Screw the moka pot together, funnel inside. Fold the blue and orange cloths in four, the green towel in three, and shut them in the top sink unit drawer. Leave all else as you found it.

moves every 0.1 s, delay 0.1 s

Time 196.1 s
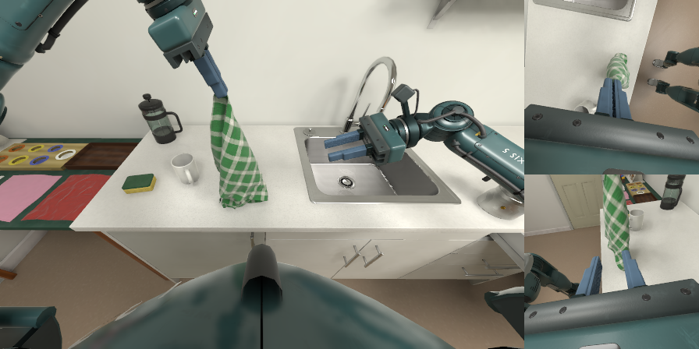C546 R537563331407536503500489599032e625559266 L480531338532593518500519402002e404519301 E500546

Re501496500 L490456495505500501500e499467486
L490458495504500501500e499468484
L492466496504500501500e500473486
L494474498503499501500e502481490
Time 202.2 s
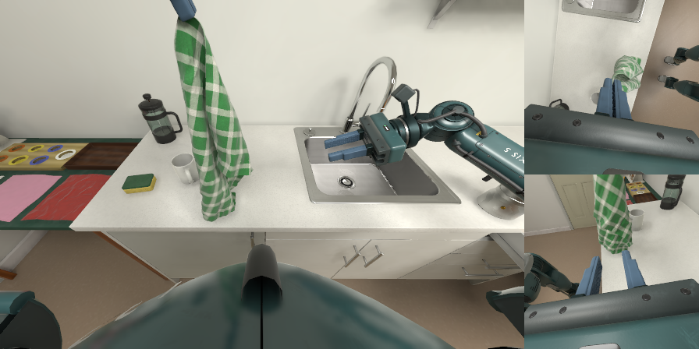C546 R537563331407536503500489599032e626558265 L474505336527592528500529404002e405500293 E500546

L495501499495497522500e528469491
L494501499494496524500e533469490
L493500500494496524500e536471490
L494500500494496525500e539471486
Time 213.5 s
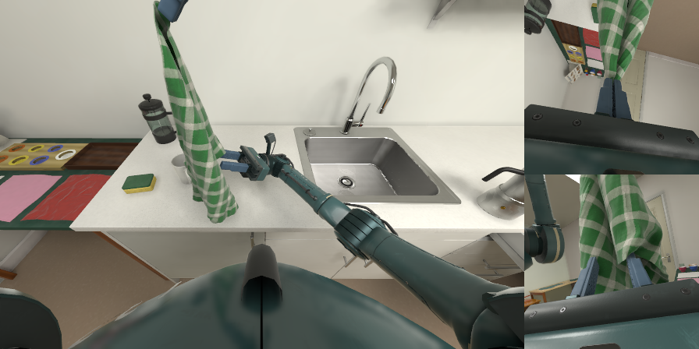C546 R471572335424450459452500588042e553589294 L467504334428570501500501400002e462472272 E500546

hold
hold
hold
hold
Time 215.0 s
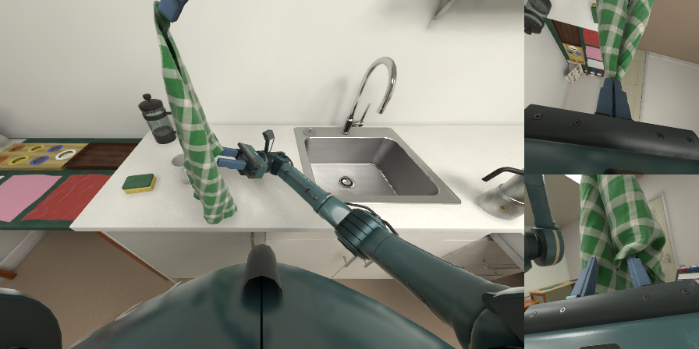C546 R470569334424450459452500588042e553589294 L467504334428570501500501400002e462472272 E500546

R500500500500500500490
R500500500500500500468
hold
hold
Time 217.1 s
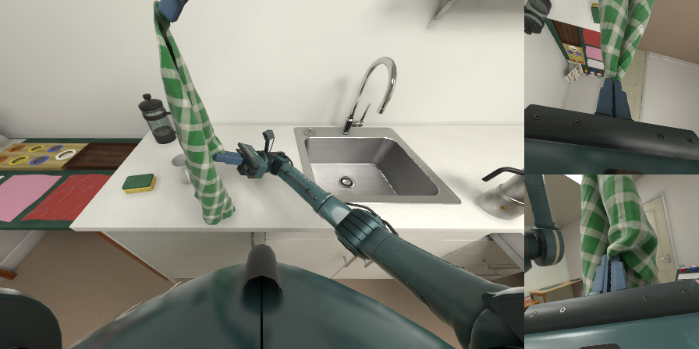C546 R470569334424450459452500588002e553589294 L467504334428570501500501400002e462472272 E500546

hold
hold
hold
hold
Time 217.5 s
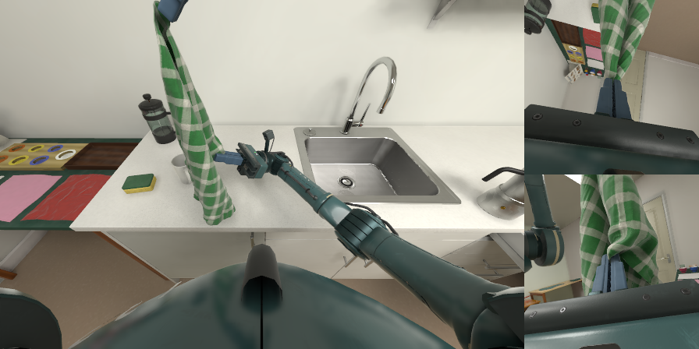C546 R470569334424450459452500588002e553589294 L467504334428570501500501400002e462472272 E500546

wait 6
R501499501 L500500501500500499500
R507497507502502495500 L502499507501500494500
R516495515505505489500 L504500514503501488500e486503512
R525492523507508482500 L506502521505502481500e475505518
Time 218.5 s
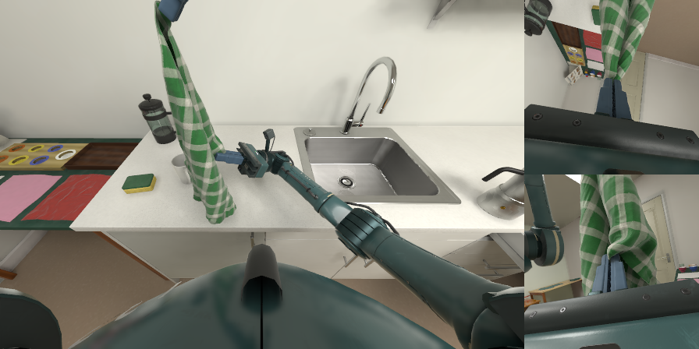C546 R471568335422452459453500588002e555588295 L467504335431572501500501400002e462472273 E500546

R531491529509510478500e547474515 L507503526507502476500e469507520
R533490531510510477500 L508503529508503475500e471507518
R534490532511511476500 L509504530508503476500e474506514
R534490533511512476500 L509506532509504477500e477506511
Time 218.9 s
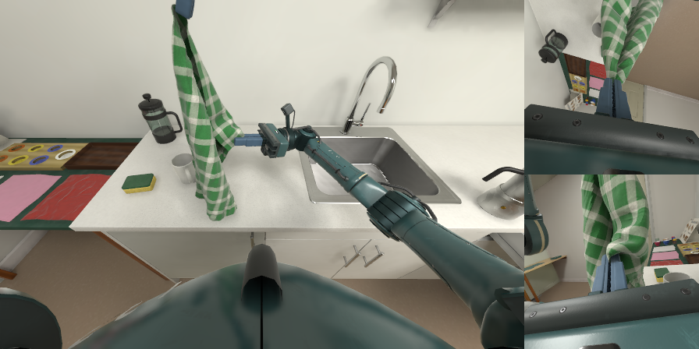C546 R481565345409478465463501593002e572578300 L469505344453588508499509400002e450475281 E500546

R533491533511512476500 L510509534510505479500e478507510
R532490533512513477500 L510511536511506481500e476511513
R531490534513513477500 L510512537511506482500e475513514
R531491533512513477500 L509511536511506482500
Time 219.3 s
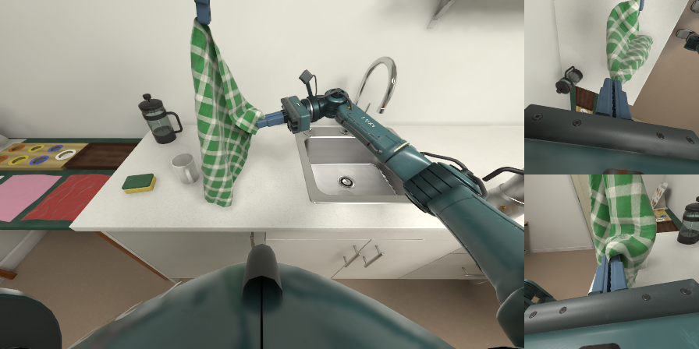C546 R497560360404521483481494598002e585562304 L474509360487596525498525403002e441478286 E500546

R531491532512512477500 L509511535510506482500
R532491532512512478500 L509512534510506483500
R532493531511512478500 L509515532509506484500
R530502523508510480500 L507522524506505487500
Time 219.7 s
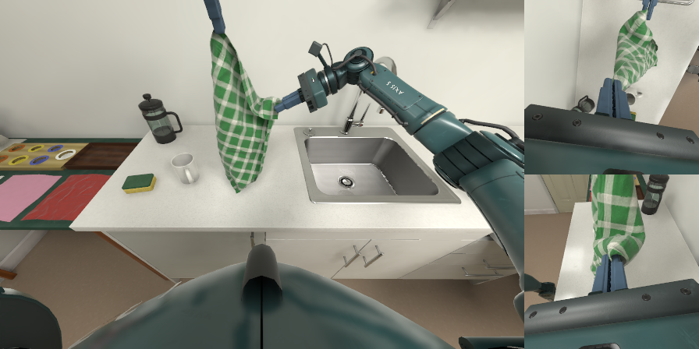C546 R510557374415553506495480598002e590546306 L478514375515591539498539408002e432485292 E500546

R527512514504508482500 L505531515502503491500
R524523505500506484500 L503541506497501495500
R521530498497504486500 L501549499493500498500e491513508
R518533495496503487500 L500552495492500500500e493513508
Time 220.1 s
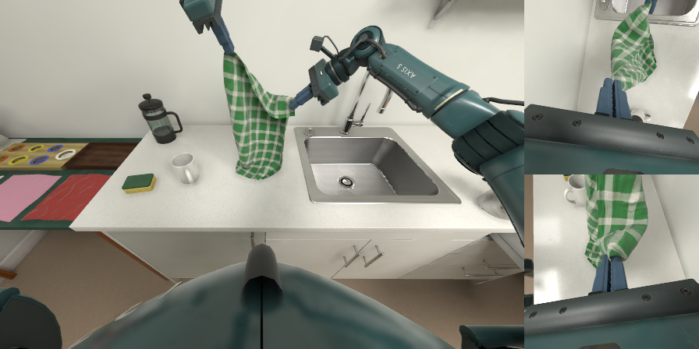C546 R522561381435573520500474596002e592539305 L480527383529587540500542409002e425492297 E500546

R516533492495503488500 L500551492491500500500e494514508
R514534486492502490500 L499550487490500500500
R510534479488501492500 L499548482489500500500
R505534471484501494500 L499547475488500500500
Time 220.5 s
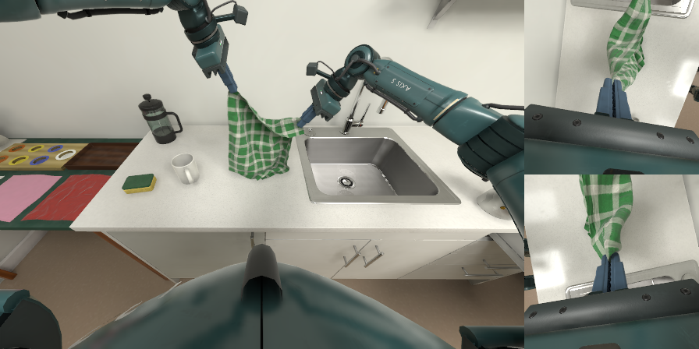C546 R530576377449585516500482598002e594541304 L480549379530591529500530405002e422498300 E500546

R502534464482500495500 L499546469487500500500
R500532462481500496500 L498543467487500500500
R500531461480500497500 L499542467486500500500e493511503
R500531461479500497500 L499542468486501500500e496512504
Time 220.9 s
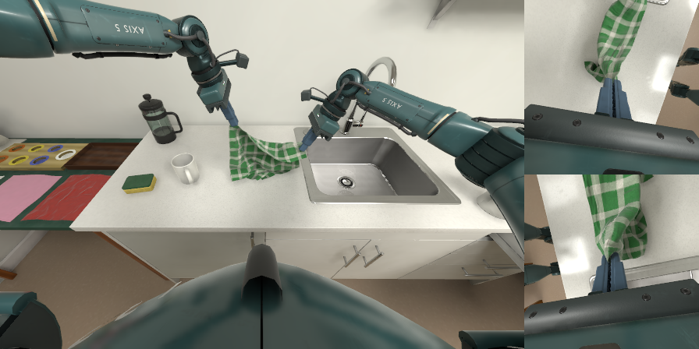C546 R531590364456590494500506600002e595545303 L479569367530595512500512401002e417504301 E500546

R500530464480499497500 L499540469487500500500
R500525469484499498500 L498534474489500500500
R500518477488500498500 L498525480492500500500
R500509487493500499500 L499513489
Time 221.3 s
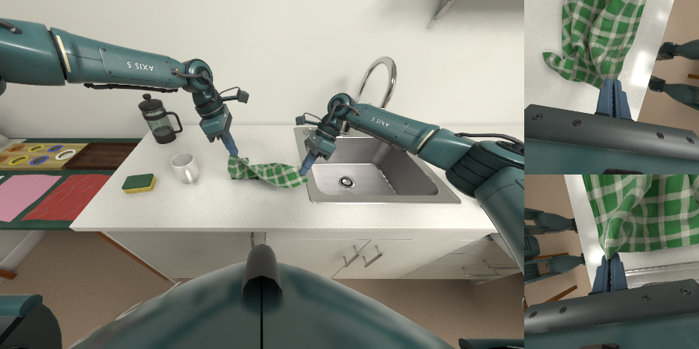C546 R531602348460586469500533594002e595551302 L479585354530595494500494400002e415509303 E500546

L500504496498500500500
R500500500
hold
hold
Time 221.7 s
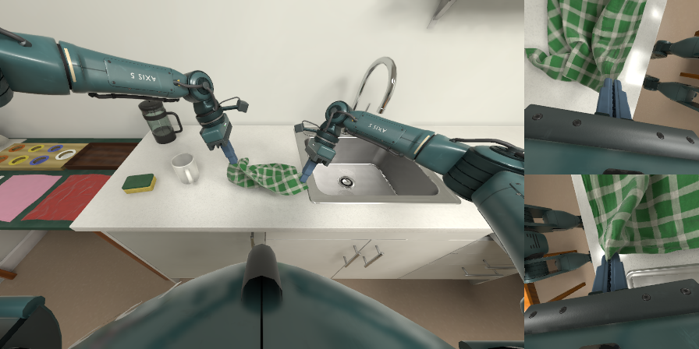C546 R531604345461585464500539592002e595552302 L478589351530595490500490401002e415511304 E500546

hold
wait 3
R500507496496500500500 L501508497
R500514491493500500500 L502517494e497509502
R500521486490500500500 L502525492e494516503
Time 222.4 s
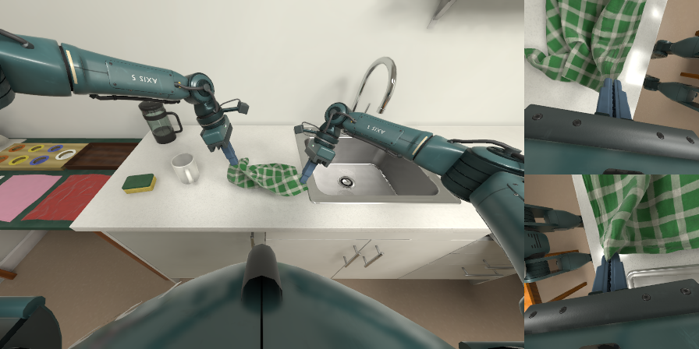C546 R531606344461584461500542591002e594553302 L479591350530595490500490401002e415511304 E500546

R500525485490500500500 L502528491500500500500
R500526485491500500500 L501529489
R500525486493500500500 L501527489
R500520489496500500500 L501522491
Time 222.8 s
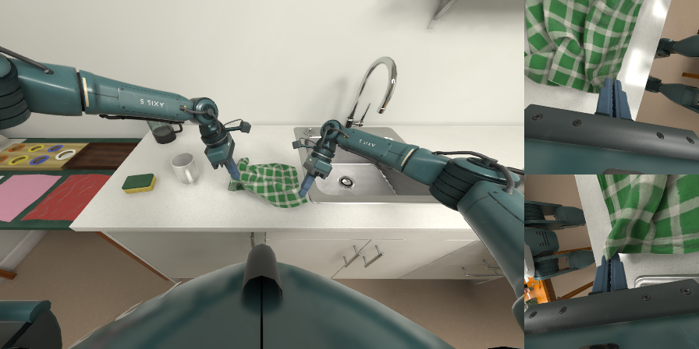C546 R531616338461578451500554584002e592558302 L480603346530595490500490401002e413517305 E500546

R500514493498500500528 L501516493
R500507496 L501508496
hold
hold
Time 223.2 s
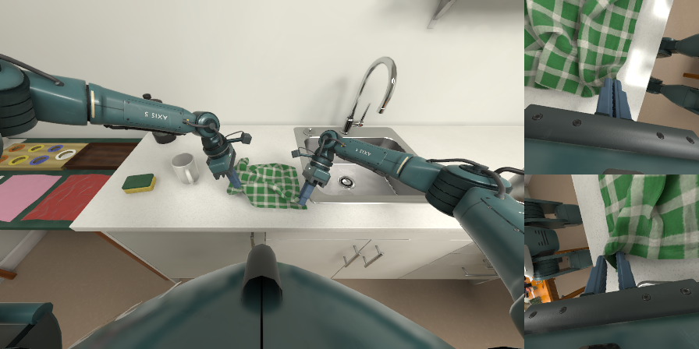C546 R531621335461576448500556583017e592562301 L480608344530595490500490401002e413520306 E500546

hold
hold
R501499501
R505496502
R510492504502500500506
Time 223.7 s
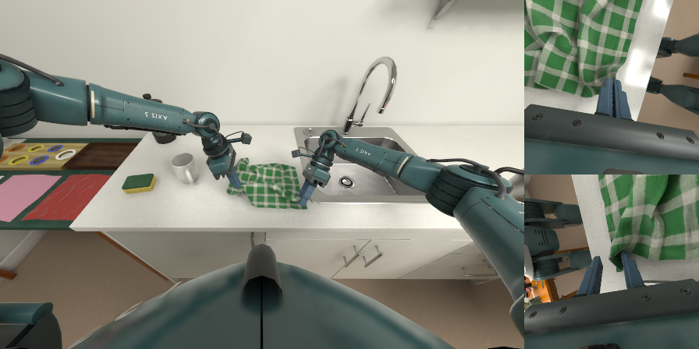C546 R531621335461576449500556583030e592562301 L480608344530595490500490401002e413520306 E500546

R512489504507500499500
R512488502512499498500
R507489497518499497500
R500491493523499496500
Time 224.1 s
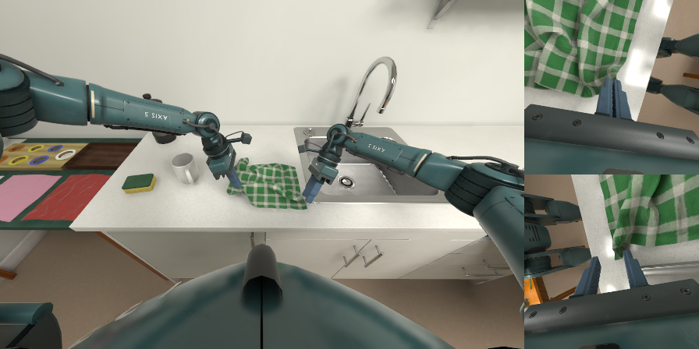C546 R536616336463583458500545589036e598559299 L480608344530595490500490401002e413520306 E500546

R495492491525499495500
R494492490524499496500
R494493491520499497500e516489488
R495495493515499498500
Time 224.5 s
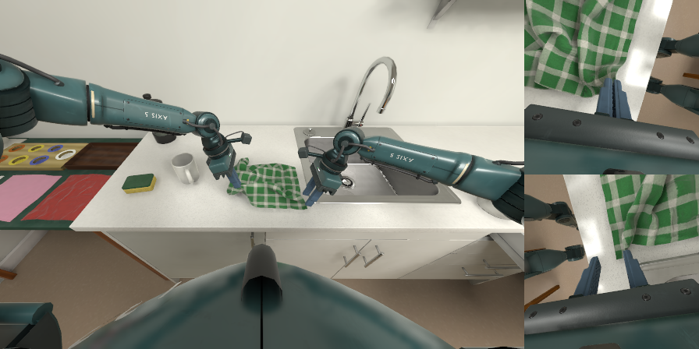C546 R535613333469594490501511599036e609554291 L480608344530595490500490401002e413520306 E500546

R497497497508499499500
hold
hold
R500501500500500500500
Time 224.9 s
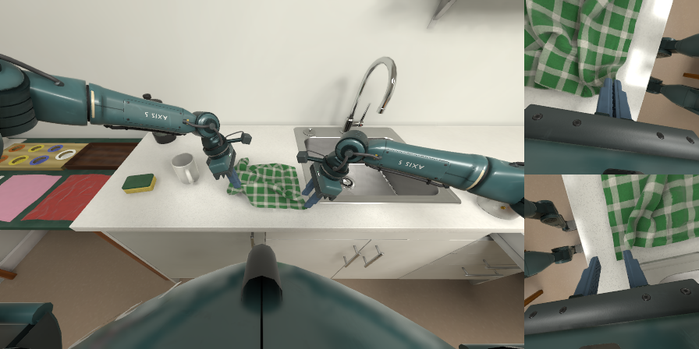C546 R534612331470595500500500600036e612551289 L480608344530595490500490401002e413520306 E500546

hold
hold
R500508500
R500517500
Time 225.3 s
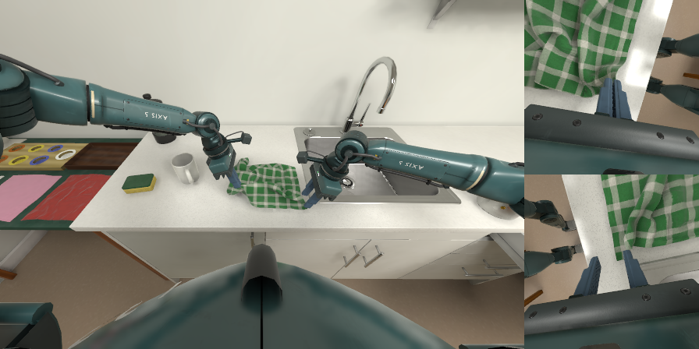C546 R534612331470595500500500600036e612552289 L480608344530595490500490401002e413520306 E500546

R500524502
R501526504
R501524506
R501520506
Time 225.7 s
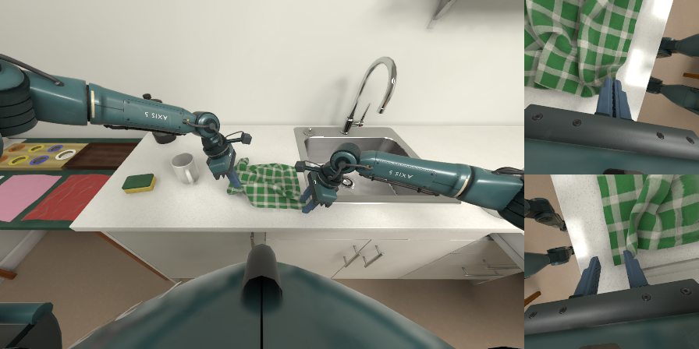C546 R534623332470595500500500600036e611555289 L480608344530595490500490401002e413520306 E500546

R500515505
R500510503
hold
R501507500 L500501501
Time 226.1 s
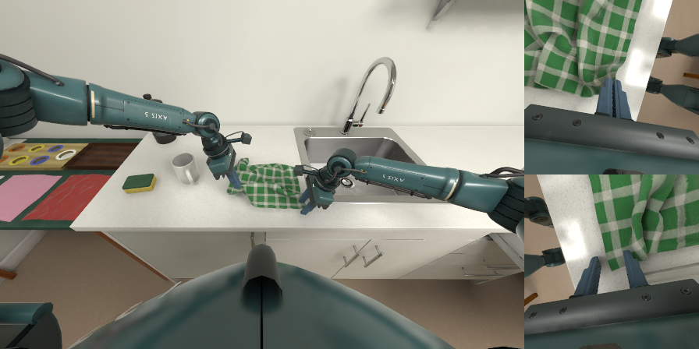C545 R534627335470595501500499600036e609558290 L480608344530595490500490400002e413520306 E500546

hold
R501507500499500499500
hold
R501507499499500499464
hold
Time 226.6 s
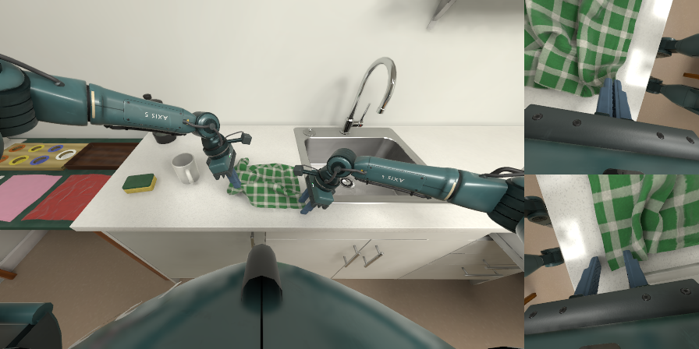C546 R534627335470595501500498600035e609558290 L480608344530595490500490401002e413520306 E500546

R501507498498500500500
hold
hold
hold
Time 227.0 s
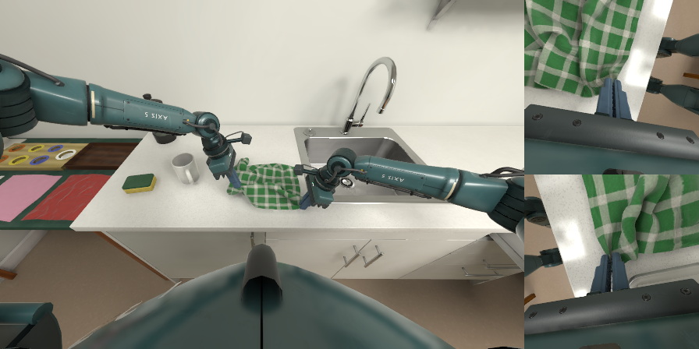C546 R534627335470595502500498600003e609558290 L480608344530595490500490401002e413520306 E500546

R501507497
hold
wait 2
R501496497 L499496500502500500500
R501484497 L498490499505500500500e492494495
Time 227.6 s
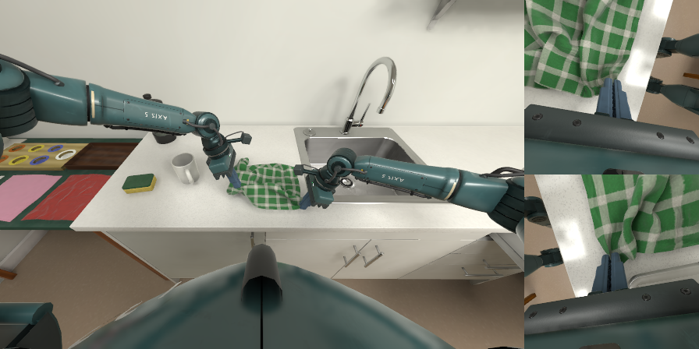C546 R534627335470595501500499600003e609558290 L480608344530595491500490400002e413520306 E500546

R500467501 L497482497507500500500e487490491
R500456502501500500500 L497476496507500500500e487485489
R500452503502500500500 L498471498506500500500
R501452505503500500500 L499468499505500500500
